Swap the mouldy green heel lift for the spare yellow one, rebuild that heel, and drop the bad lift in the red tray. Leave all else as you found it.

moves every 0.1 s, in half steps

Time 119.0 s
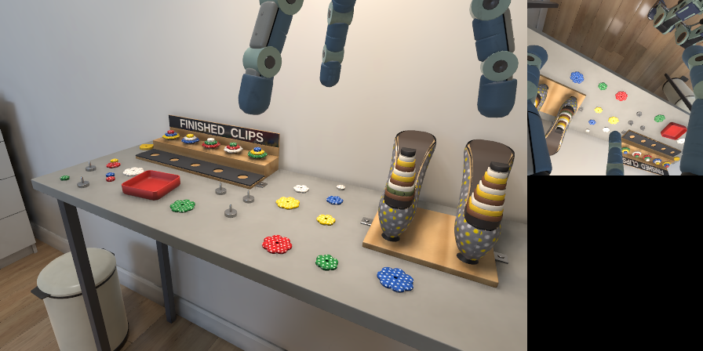C524 R516505307501600500411501546142t500418647i571541647m429541647e434416307

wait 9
R502500501t500501500i499500500m501500500
R510504507500504500500t500512500i490494500m510494500
R523510517500508500500
R544518532500514500500t500510499i491495499m509495499
R562526546500518500500t500507499i491495499m509495499
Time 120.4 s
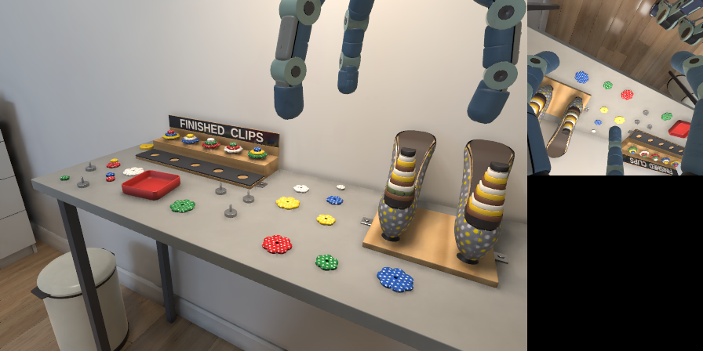C524 R522507311501600499414501551123t500430647i560535647m440535647e440418308

R573532554500522500500t500506500i490495500m510495500
R573532554500522500500t500505500i490494500m510494500
R573532554501522498500t500506500i489494500m511494500
R575532555501524498500t500507500i490494500m510494500
R575532555501524498500t500508500i490494500m510494500
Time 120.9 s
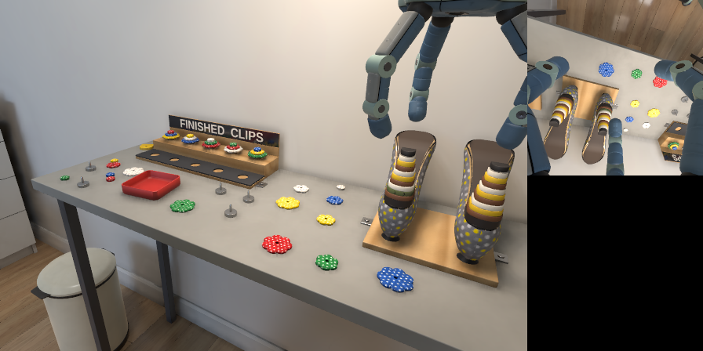C524 R542516326500600499427501568093t500440646i545526647m455526647e460429314

R577532556501524498500t500509500i490494495m510494495
R577532556501522498500t500509500i490494492m510494492
R574532553500522500500t500509500i488493487m512493487
R564528545500520500500t500511495i490494490m510494490
R554524540501516498500t500512491i491494494m509494494
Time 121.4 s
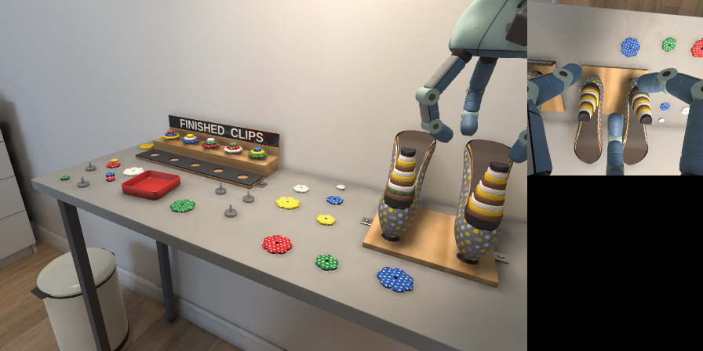C524 R563524340499600498443501582056t500455645i527516634m473516634e480450320

R536516526502512496500t500512489i493496498m507496498
R521510516501508498500t500513491
R510504507
Rt500507497
Rt500505499
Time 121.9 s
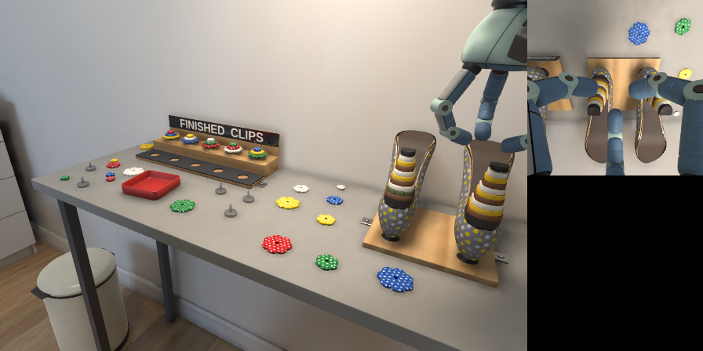C524 R568527344500600499448501585034t500473633i521512632m479512632e485458322

R500498500t500498502
Rt500501499i489494494m511494494
Rt500503499i499500500m501500500
Rt500504499 B504505500
B511513500
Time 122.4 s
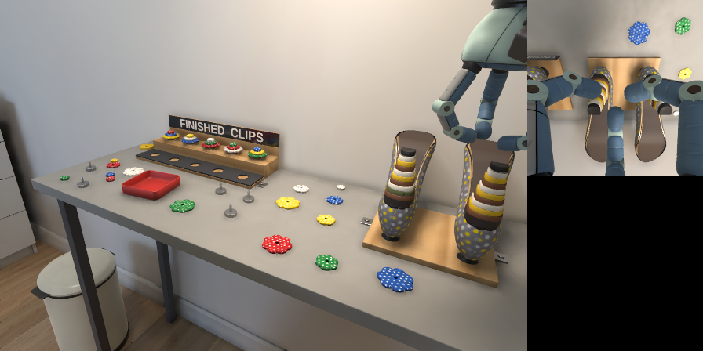C524 R568527344500600499448501585027t500477632i517510631m483510631e485458323

B517521500
B521527500
B524530500
B524529500
B522526500
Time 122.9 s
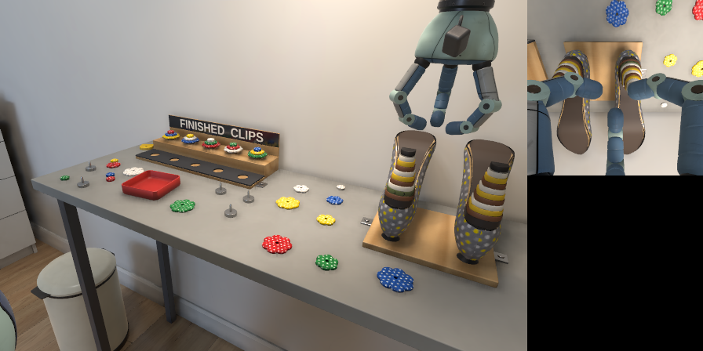C524 R560526362500600499448501585029t500477632i519512632m481512632e477458339

B518522500
B513516500
hold
hold
hold
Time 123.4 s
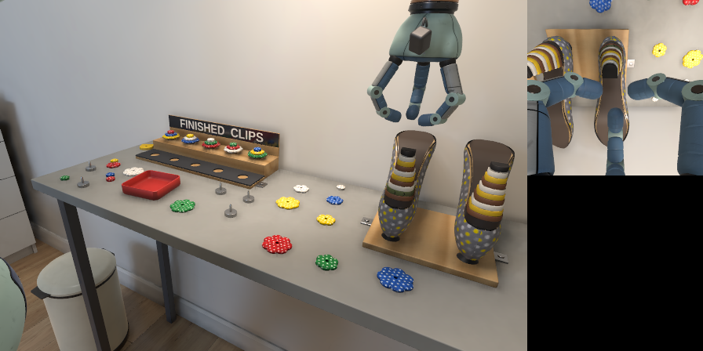C524 R557526370500600499448501585029t500477632i519512632m481512632e474458348

hold
hold
hold
hold
R500512496t500499500i501500500m499500500
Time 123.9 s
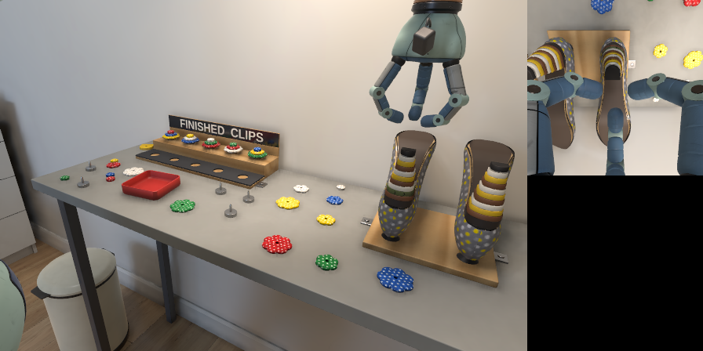C524 R557526369500600499448501585029t500477632i519512632m481512632e474458347

R500524496
R501536494
R502542492
R501538494
R499526497
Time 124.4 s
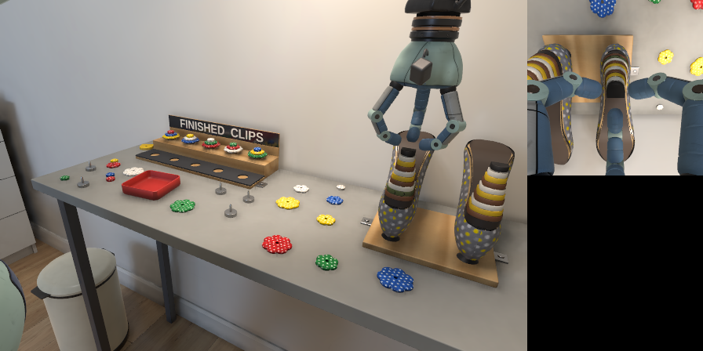C524 R558536368500600499448501585031t500476632i520512632m480512632e475459347

R500518500
R500514500
hold
hold
hold
Rt500505500i496498500m504498500
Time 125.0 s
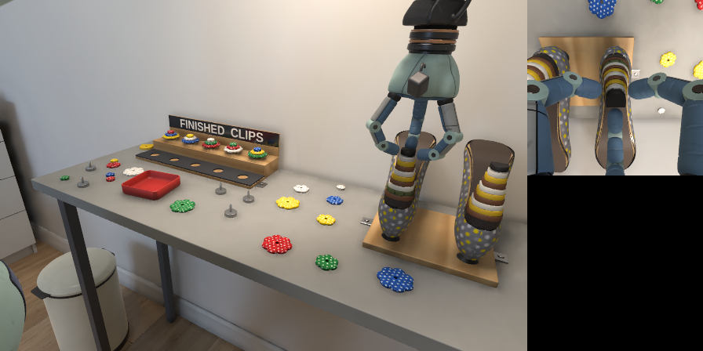C524 R557539368500600499448501585031t500476632i520512632m480512632e475460347

hold
Rt500505500m504498500
Rt500504500i496498500m504498500
Rt500503500i496498500m504498500
Rt500503500i496498500m499500500
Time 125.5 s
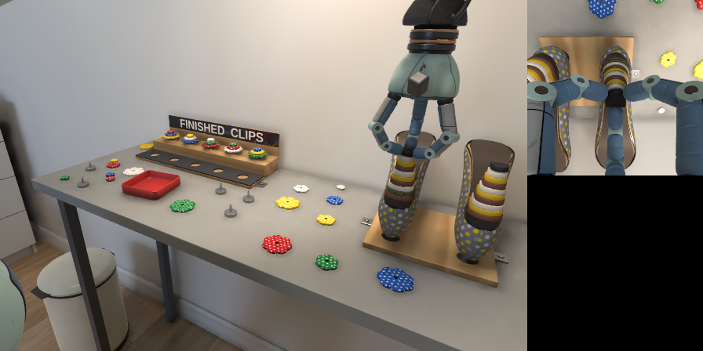C524 R557538368500600499448501585019t500483633i515509632m485509633e475460347

Rt500504500i499499500
Rt500499500m501499500
Rt500505496i491495494m511494494
Rt500512491i483490486m520489486
Rt500514490i481489484m521488483
Rt500511493i484491488m517491488
Rm517491487
Rt500510493
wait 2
R500492500
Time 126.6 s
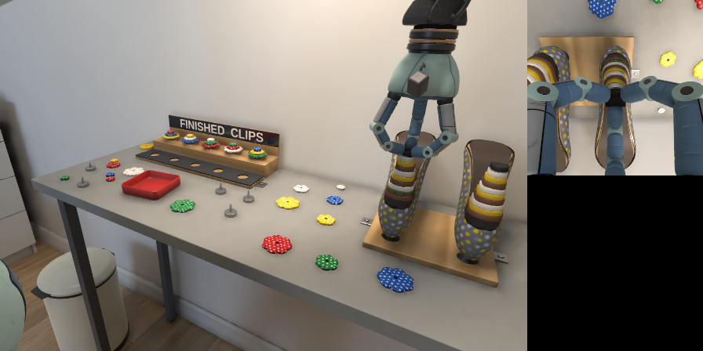C524 R557538368500600499448501585015t500486632i513508632m486508632e475460347

R500482500
R500472500t500512491i482490484m519490484
R501464498t500514489i480489481m520489482
R500466500t500511492i484491486m517491487
R497466501m516491487
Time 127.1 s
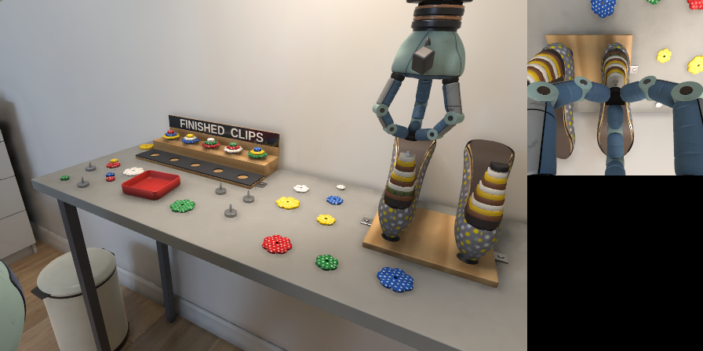C524 R557531368500600499448501585015t500486632i513507632m486508632e474458347

R491466500
R481476497
R467514494
R456552493
R454578494
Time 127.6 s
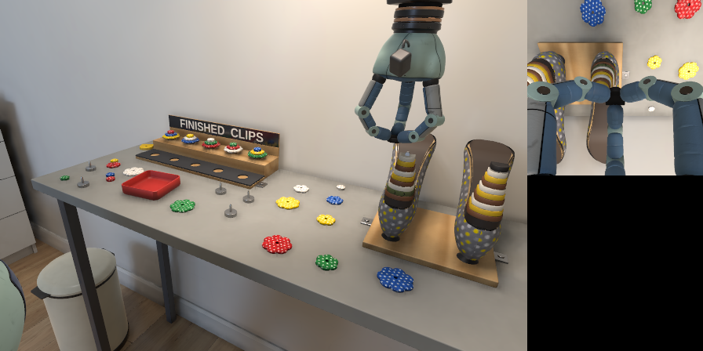C524 R549534367500600499448501585015t500486632i513507632m486508632e469450347

R454592494t500512491i482491484m518490485
R456600493t500514489i480489481m520489482
R461600493t500516488i478488479m522488480
R461604493
R464604495
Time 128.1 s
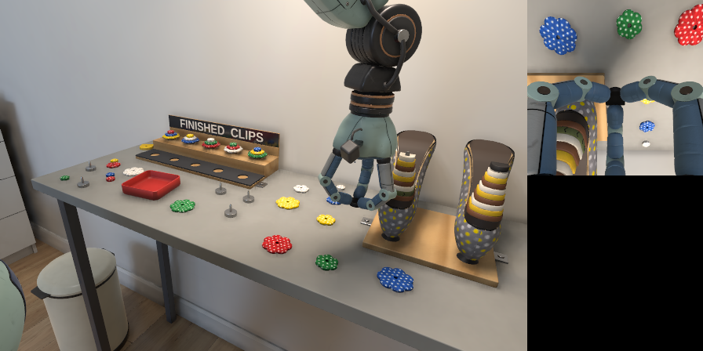C524 R538562365500600499448501585015t500486632i513507632m486508632e468451349

R471594496
R480578496
R489558499t500514489i479489481m521488482
R496538500t500510492i483492486m516491487
R500516500
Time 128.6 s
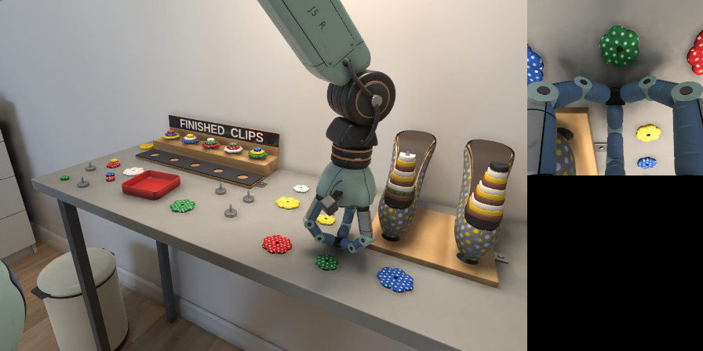C524 R534579365500600499448501585015t500486632i513507632m486508632e472458351

hold
hold
hold
R500504500
R500508500
R500508500
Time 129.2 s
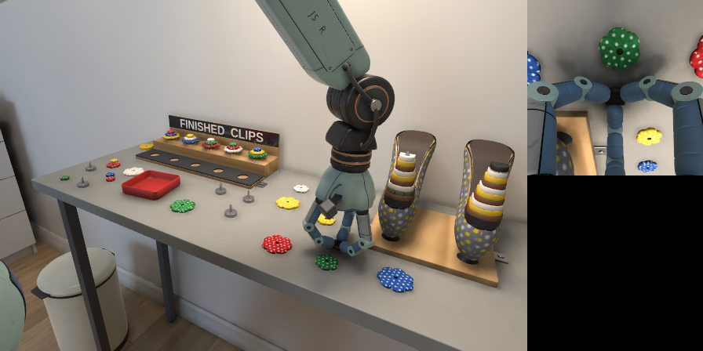C524 R534580365500600499448501585015t500486632i513507632m486508632e473459351

R502508501
R502508501
R500510500
R500500500t500512491i481491484m518490486
Rt500513491i480490483m519490485
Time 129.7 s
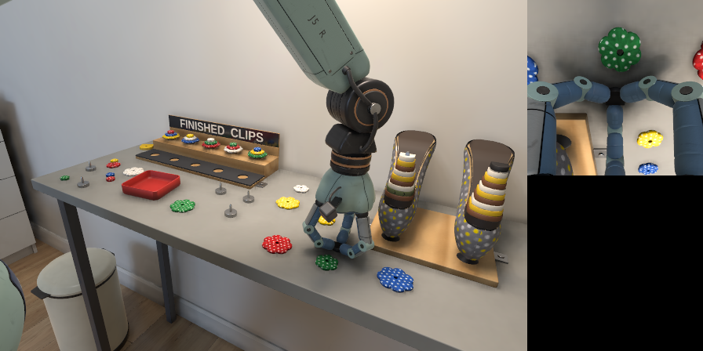C524 R534581365500600499448501585015t500485632i513507632m486508632e473459351

hold
Rt500513490
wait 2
Rt500511492i484492486m516492488
Rt500504497i493497495m507496496
Rt500499500i501500500m499500500
Rt500497500i503502500m497502500
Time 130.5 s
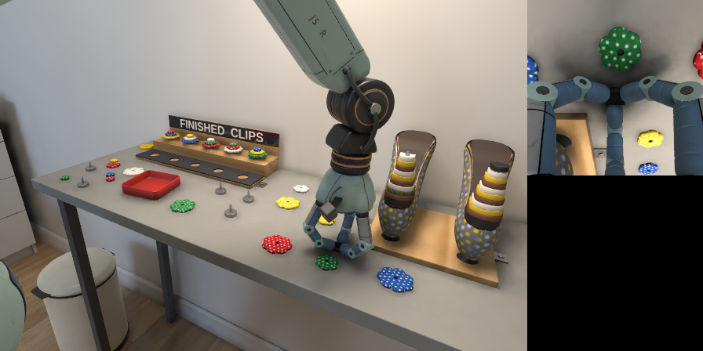C524 R534581365500600499448501585015t500485632i513507632m486508632e473459351

Rt500495500i505503500m495503500
Rt500494500i505503500m495503500
Rm498501500
Rt500498501i502501501
R500498500t500495501i504503501m497502501
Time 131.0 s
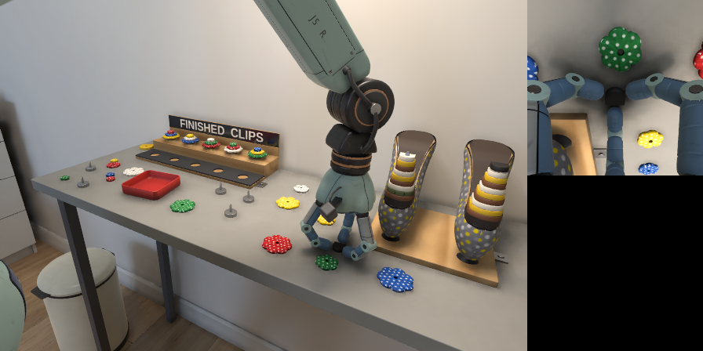C524 R534581365500600499448501585027t500478632i519511632m481511632e473459351

R500486500t500489501i510506501m490506501
R501472498
R504448500
R511428501
R525416504
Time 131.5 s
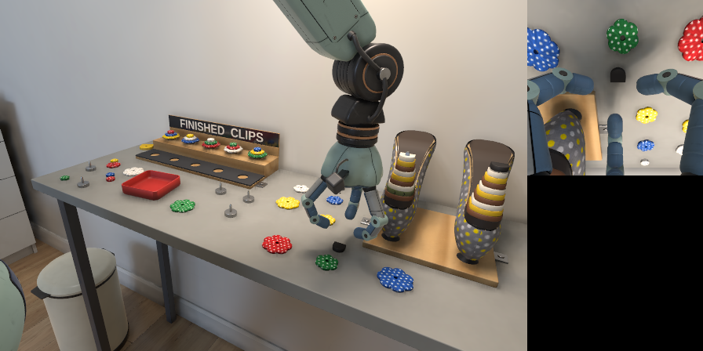C524 R536568365501600499448501585049t500467633i528516633m472516633e470454350

R537412506
R549412510
R557420512
R561434512
R562452510
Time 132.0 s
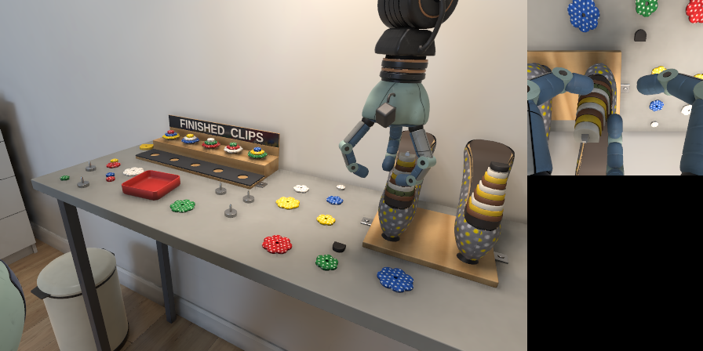C524 R551546367500600499448501585050t500467633i528516633m471516633e471454348

R552480509
R537510506
R521530502
R506538501
R500536500
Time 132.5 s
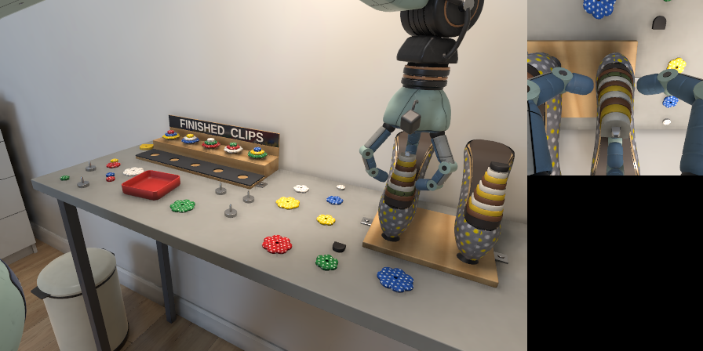C524 R558551368500600499448501585050t500467633i528516633m471517633e477464348

R500528500
R500516500
hold
R500500500
hold
Rt500505499i496498499m505497499
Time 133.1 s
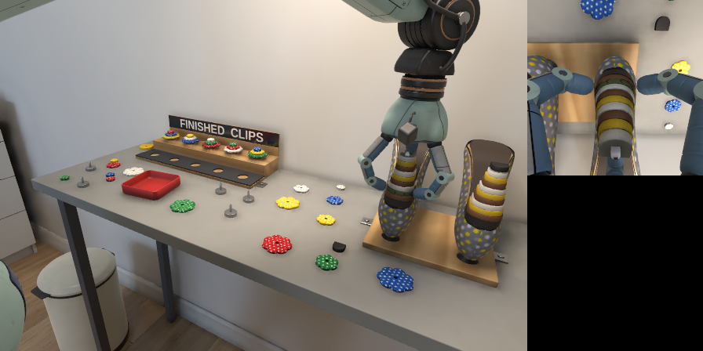C524 R558554368500600499448501585049t500468633i528516633m472517633e478466349

Ri496497499
hold
Rt500501500i496497500m504497500
Rt500507500i496498500m500500501
Ri496498500m499500500
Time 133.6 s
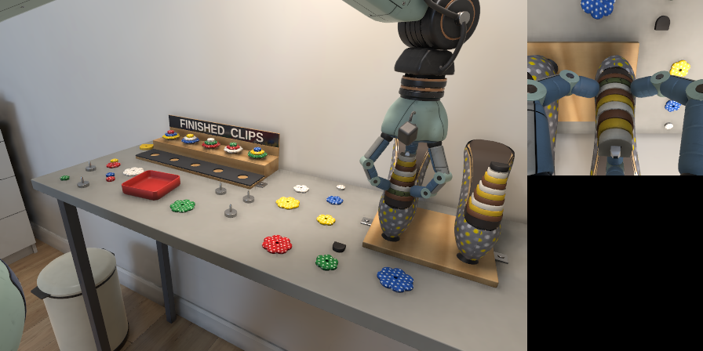C524 R558554368500600499448501585037t500475633i523513633m476514633e478466349

Rt500499500i499500500m501500500
Rt500501498i496497497m506496497
Ri495497497m508495496
Rt500503499m507496497
Rt500504499i495498498
Rt500504498i494497497m507497497
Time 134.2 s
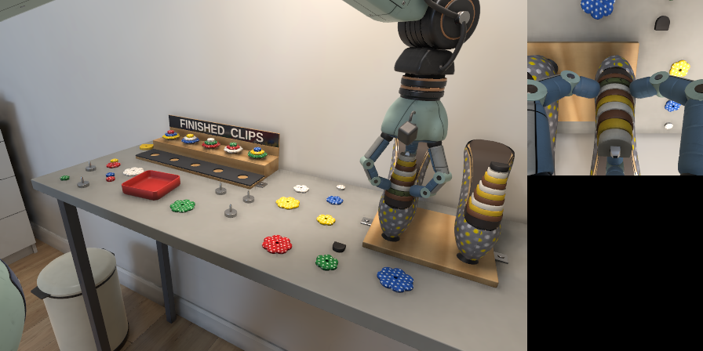C524 R558554368500600499448501585036t500474632i522512632m476514632e478466349

Rt500505498i493497497m508496497
R500500500i492496496m509495496
R500492500t500506497
R500478500i491495495m510494495
R500458500i490495495m511494495
R500442500t500507496i489494494m511494494
R500434500t500508496m512493494
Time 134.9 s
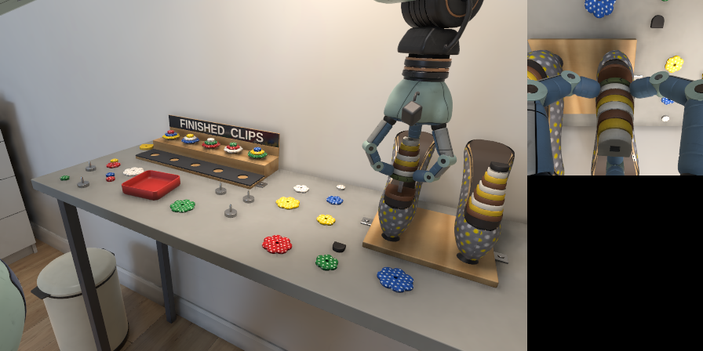C524 R558545368500600499448501585036t500474632i522512632m477514633e476462348

R500434500
R500436500
R498444499
R488458501
R472474501
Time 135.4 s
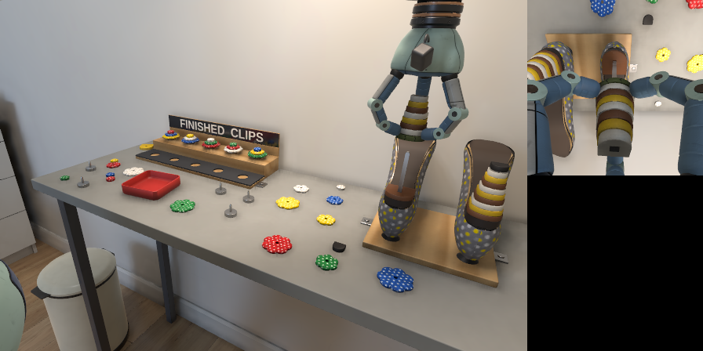C524 R557530368500600499448501585036t500474633i522512632m477514633e473457347

R446496503
R424512503
R409528502
R404538502
R402546502
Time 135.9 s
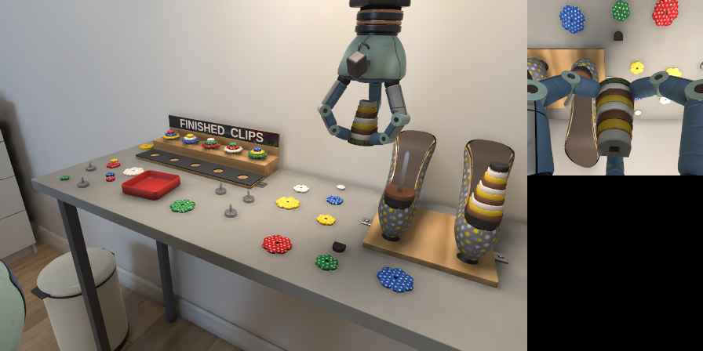C524 R536535369501600499448501585036t500474633i522512632m477514633e459440348

R402550501
R404552502
R407556501
R410558503
R411562501
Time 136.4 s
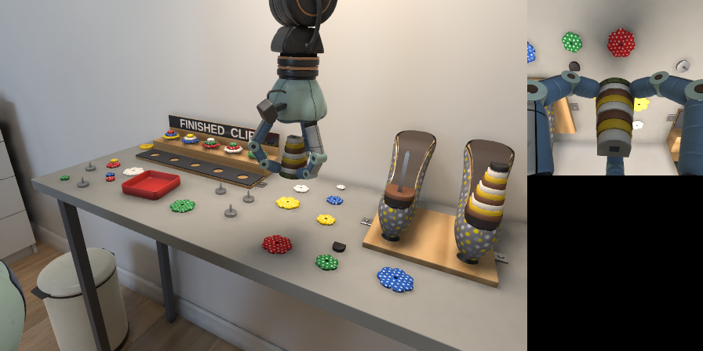C524 R510550370501600499448501585036t500474633i522512632m477513633e447431349

R416566501
R420568501
R429572501
R443572502
R466566500
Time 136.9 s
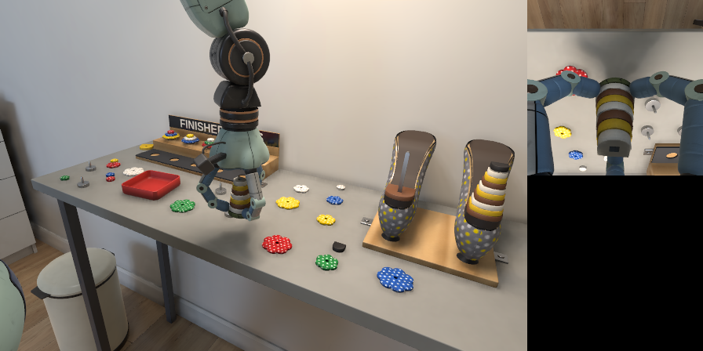C524 R490569371500600499448501585036t500474633i522512632m477513633e447433355

R485556499
R494540499
R497522501
R500510500
hold
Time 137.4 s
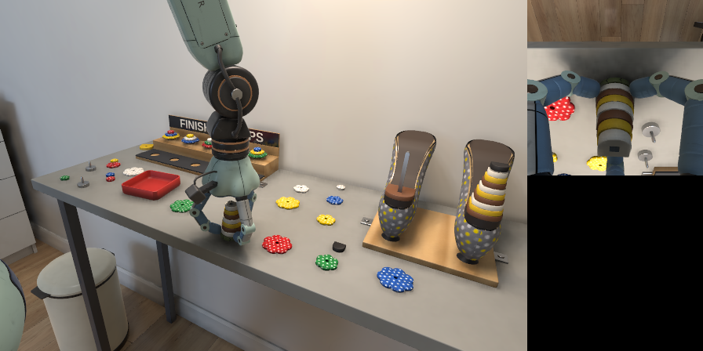C524 R488579371500600499448501585036t500474633i522512632m477513633e452439358

R500500500i489495495m512493493
hold
hold
hold
hold
R500504500
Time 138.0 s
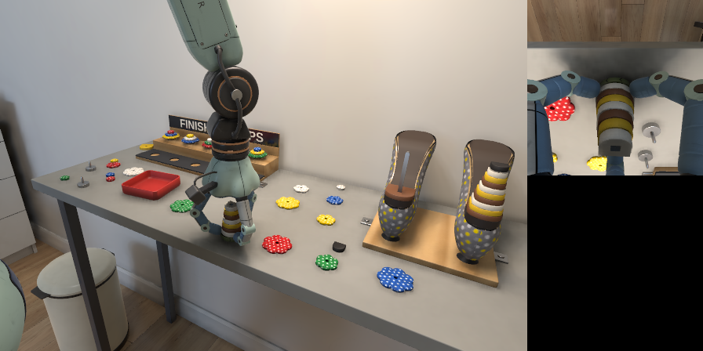C524 R488579371500600500448500585036t500475633i522512633m477514633e452439358

R500508500
R500508500
R500508500
R500508500
R500500500
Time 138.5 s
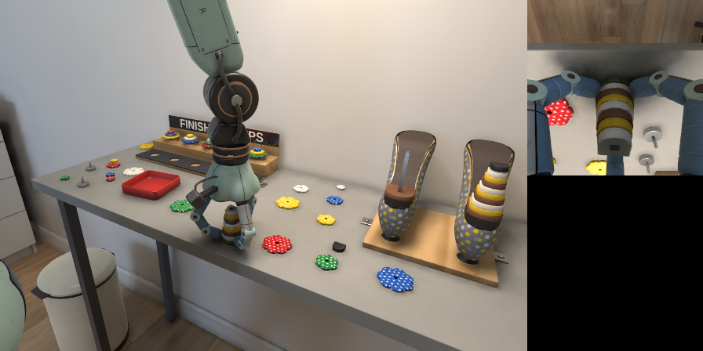C524 R488581371500600500448500585036t500474633i522512633m477513633e453440359

hold
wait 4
Rm511493493
Rt500504498i495498498m506497497
Rt500499500i500500501m500500501
Rt500497500i502501500m498501500
